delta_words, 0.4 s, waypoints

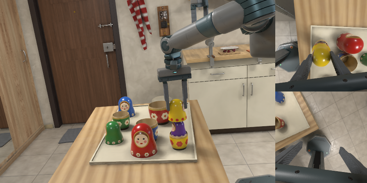R 360 150 1673, 0 100 0, 65 0 76, 128. L 118 407 1075, 0 100 0, -100 1 -6, 60. Base. Camera 1461, -3 29 96, 99 11 0

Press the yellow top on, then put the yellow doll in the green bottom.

R right 1 up 1 tipaway 0 L right 1 down 85 near 1 tipaway 0 close 10 B500500500
